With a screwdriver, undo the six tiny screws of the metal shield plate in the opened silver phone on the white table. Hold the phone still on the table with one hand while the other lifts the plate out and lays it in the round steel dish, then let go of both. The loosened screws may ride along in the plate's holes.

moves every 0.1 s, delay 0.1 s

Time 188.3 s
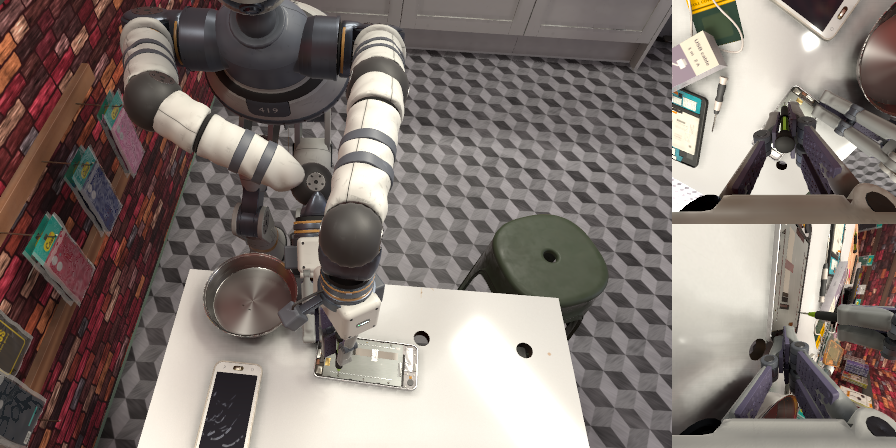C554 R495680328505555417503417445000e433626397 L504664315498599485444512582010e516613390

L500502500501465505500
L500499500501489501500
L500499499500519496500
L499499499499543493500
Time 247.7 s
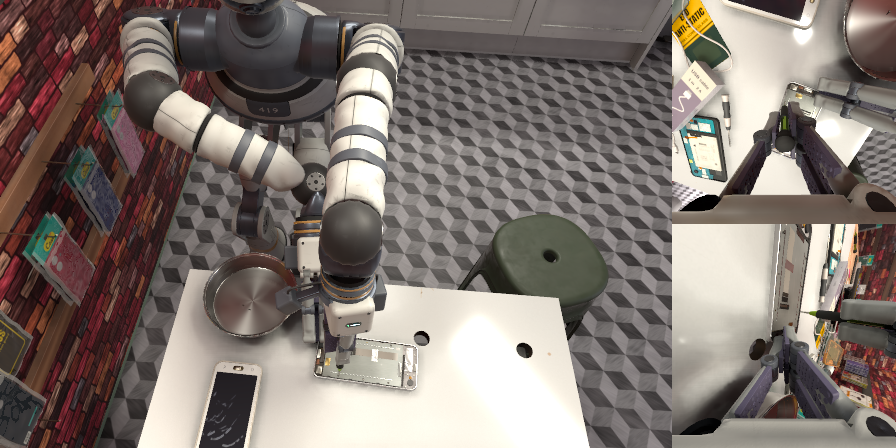C554 R495680328504555417503417445000e433626397 L504664315498599484471515595010e512612390

L500503500502445509500
L500501500501465506500
L499499500501489502500
L499498500500519497500
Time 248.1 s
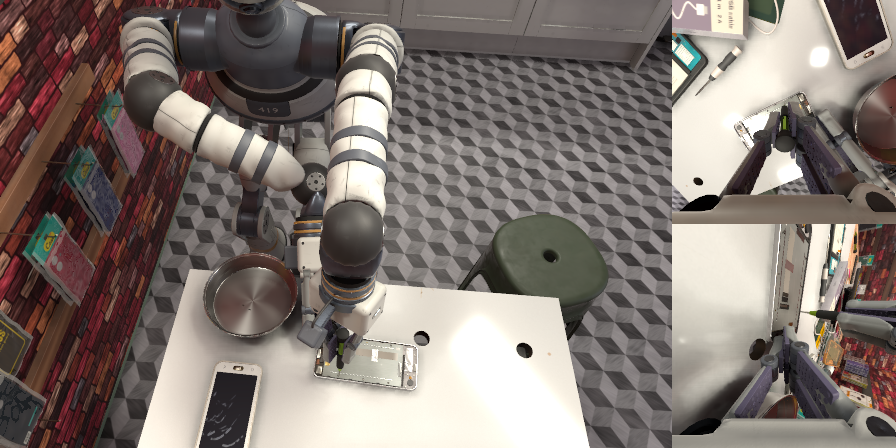C554 R495680328504555417503417445000e433626397 L505664315498599484416507554010e512612390

L500499499500542494500
L500500499499554492500
L500501499499556491500
L499500500499558491500
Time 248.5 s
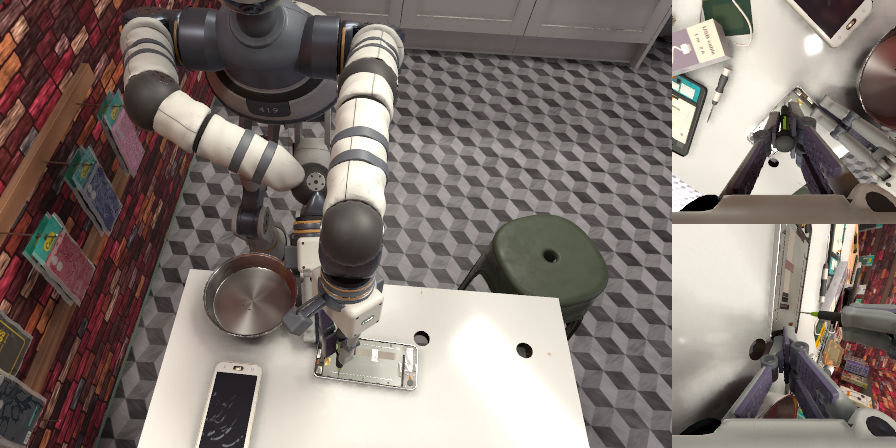C554 R495680328504555417504417445000e433626397 L504663314498599485450512586010e513613390

R500503500 L499500500499557492500
L500501499499557492500
R500504500 L500501499499557491500
L499500500499557491500
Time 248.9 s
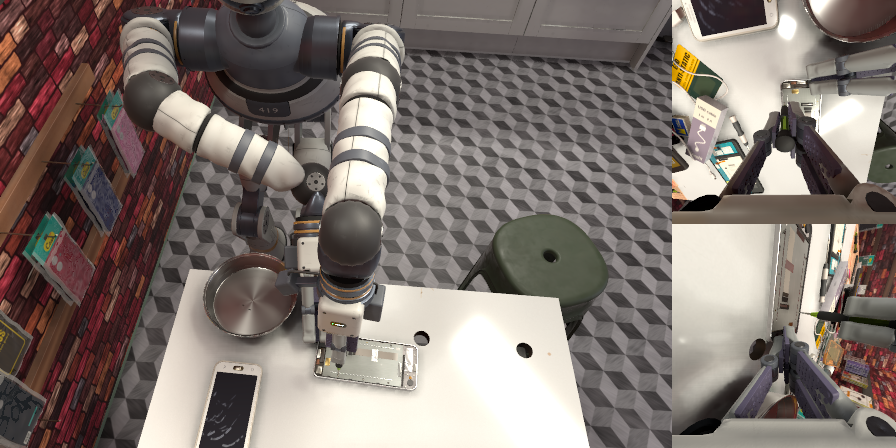C554 R495680328504556417504417445000e433626397 L504663314498599485530515594010e514613390

L499500501499557491500
L500501500499558491500
L500501500499558491500
L500500500499556492500
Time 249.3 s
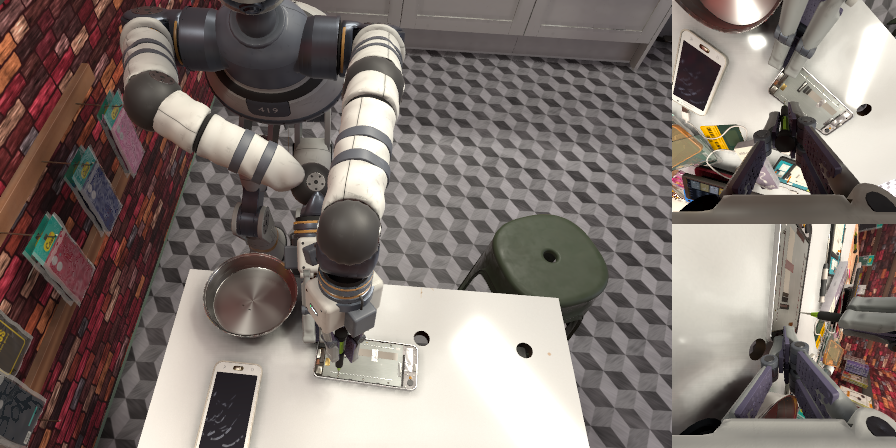C554 R495680328504555417504417445000e433626397 L504663315498599485590508542010e515613390

L500500500499557492500
L500500500499557491500
L500501500499557491500
L500500500499557491500
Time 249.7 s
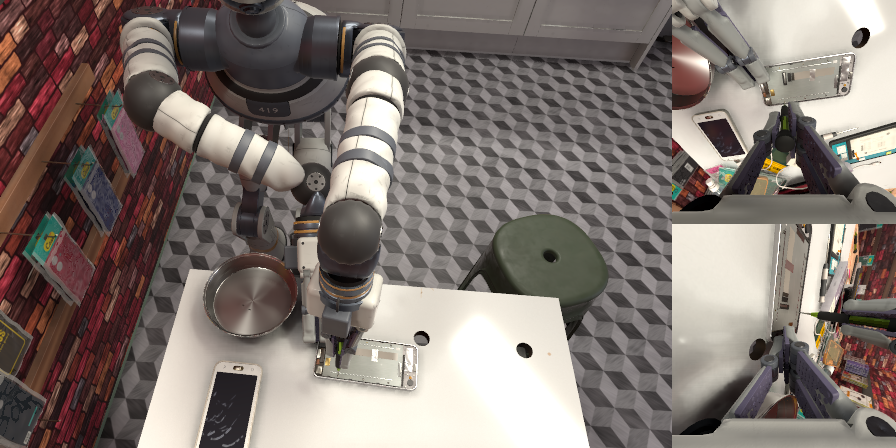C554 R495680328505555417504417445000e433626397 L504663315498599485593496463010e516613390

L501500500499557491500
L501500500499557491500
L500501500499556492500
L500501500499557492500
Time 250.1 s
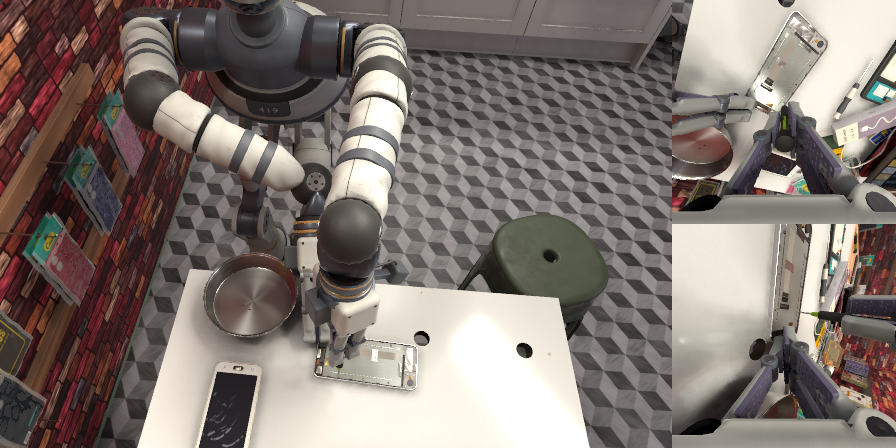C554 R495680328505555417504417445000e433626397 L504663315498599485536486408010e518613390

L501501499499557491500
L501500499499556491500
L500500499499557491500
R500503500 L500500500499557492500
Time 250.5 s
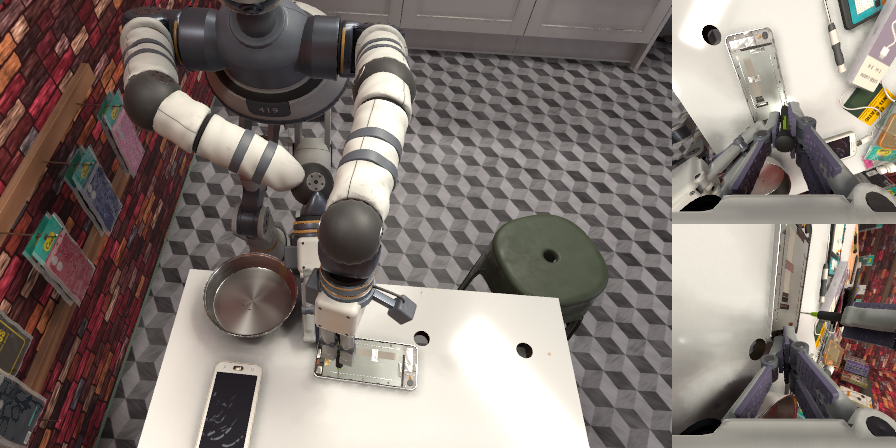C554 R495680328505555417504417445000e433626397 L504663315498599485456486411010e519613389

L501501499499557492500
L501501499499557492500
L500501499499554492500
L500501499499535494500
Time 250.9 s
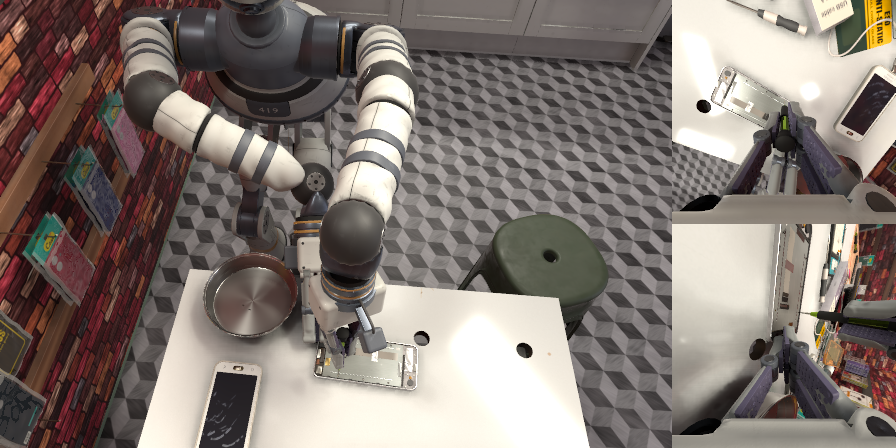C554 R495680328505556417504417445000e433626397 L505663315498599485405494471010e520614389

L500503499499514498500
R500504500 L500504500
L500504500
hold
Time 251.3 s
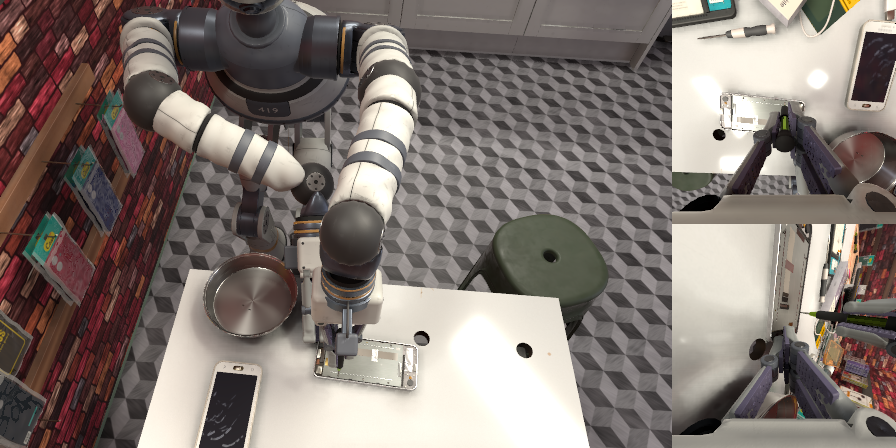C554 R495680328504556417504417445000e433626397 L505664315498599484400498502010e521614389

hold
L500504500501477503500
L500504500502454507500
L499504500502443509500
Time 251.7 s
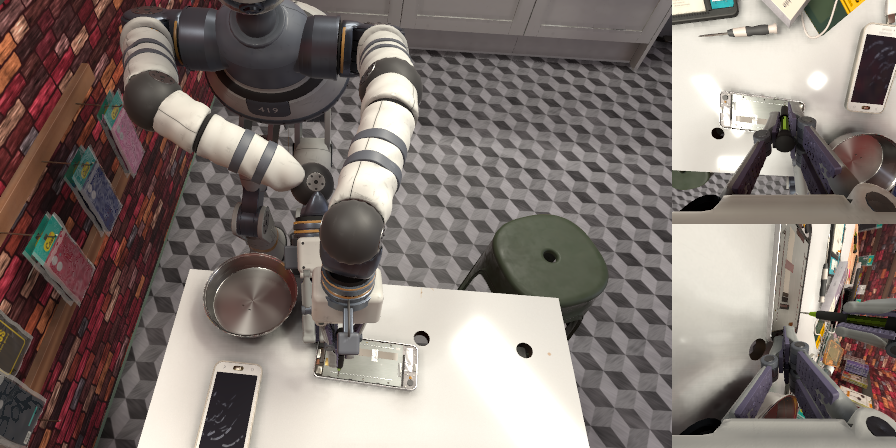C554 R495680328505555417504417445000e433626397 L504664315498599484400497492010e521613389

L499504500502443509500
L499504500502442509500
L499504500502443509500
L499504500502443509500
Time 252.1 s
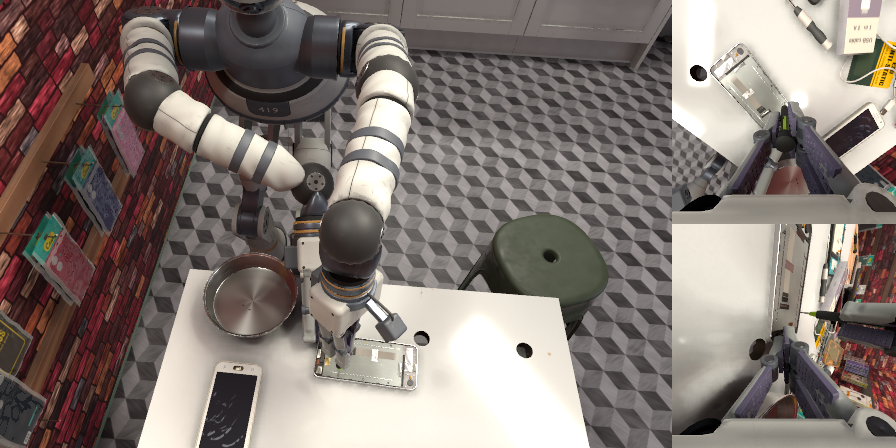C554 R495680328504555417504417445000e433626397 L504664315498599484438487423010e520612390

L498504500502443509500
L498504499502441509500e497503500
L498504499502441509500e498504499
L499504499502442509500
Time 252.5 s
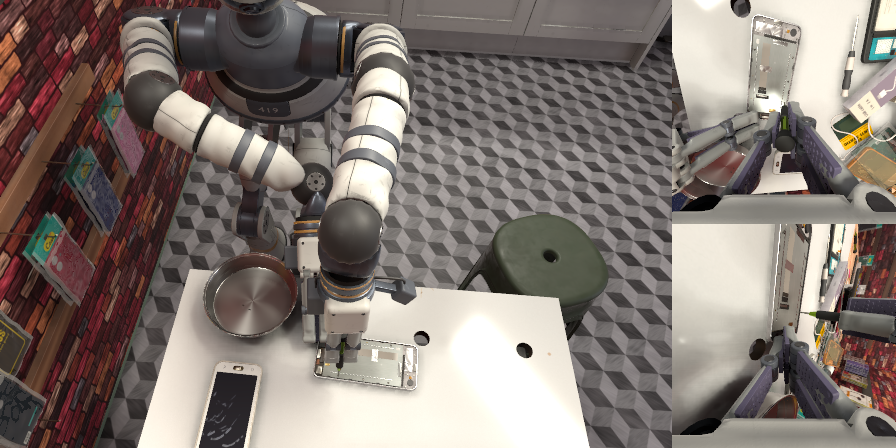C554 R495680328504555417503417445000e433626397 L504664315499599484515485402010e518612390

L499504499501442510500
L499504499501442510500
L499504499502442509500
L499504498502442509500
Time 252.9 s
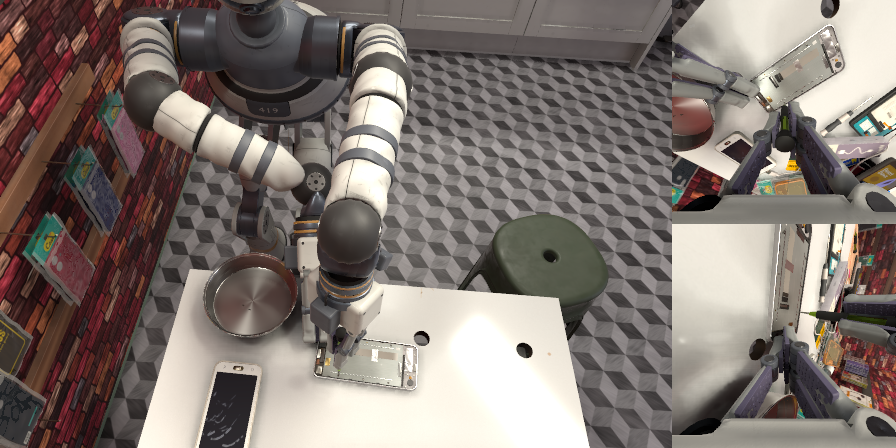C554 R495680328504555417503417445000e433626397 L504664315498599484583493444010e517612390

L500504499502442509500
L500504499501442509500
L500504499502442509500
L500504499502442509500
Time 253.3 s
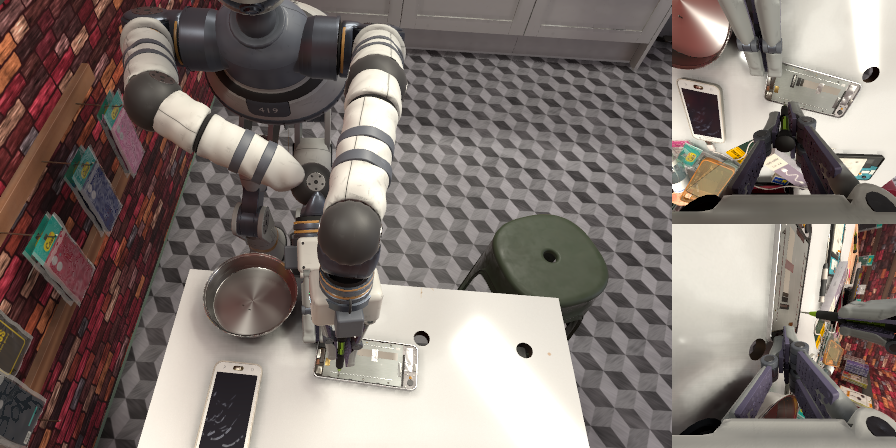C554 R495680328504555417503417445000e433626397 L504664315498599484597505522010e515612390

L500504499502441509500
L500504499502441509500
L500504499502442509500
L500504500502442509500
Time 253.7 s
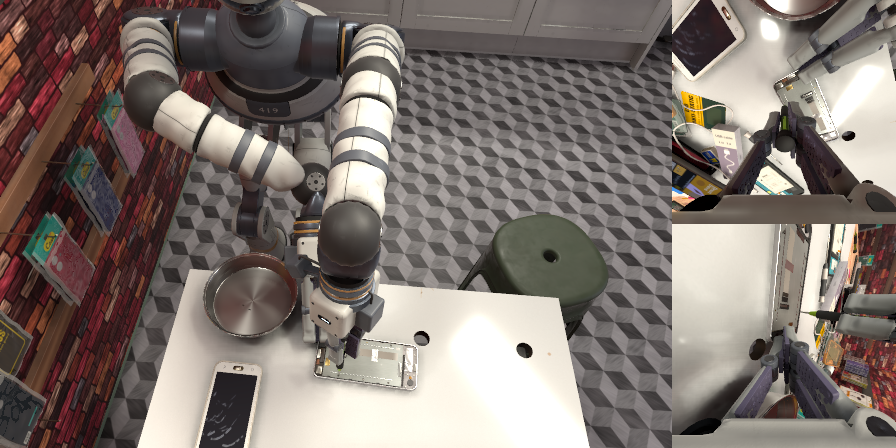C554 R495680328504555417503417445000e433626397 L504664314498599485550514586010e514613390

L500504500502441509500
L500504500502442509500
L500504500502443509500
L500504500501443509500
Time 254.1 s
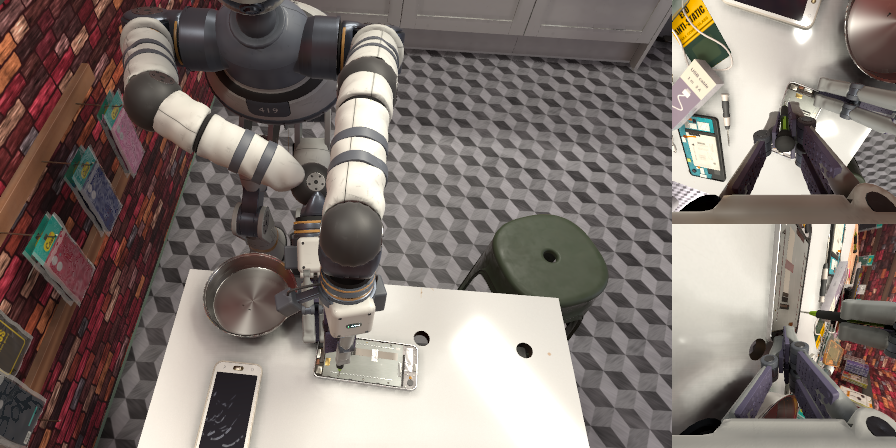C554 R495680328504555417503417445000e433626397 L504664314498599485470514594010e513613390

L500503501502445509500
L499501500501465506500
L499499500501489502500
L499498500500519497500
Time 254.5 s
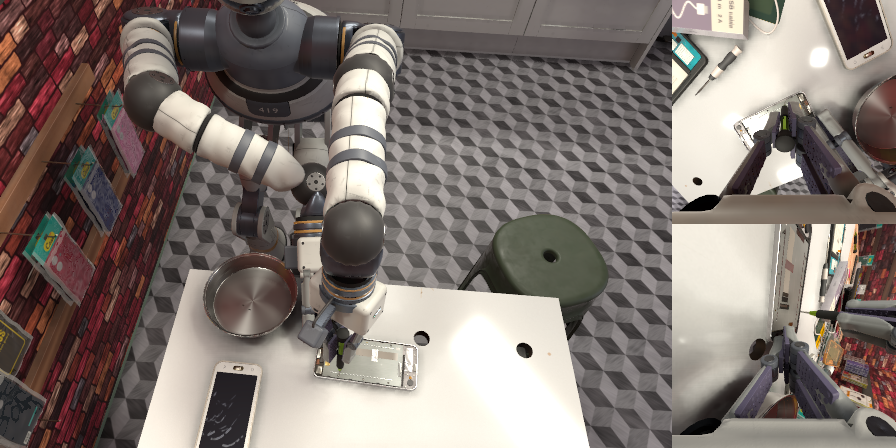C554 R495680328504555417503417445000e433626397 L505664315498599484416507554010e512612391

L500499499500542493500
R500503500 L500500499499554492500
L500501499499557491500
L500500499499557492500
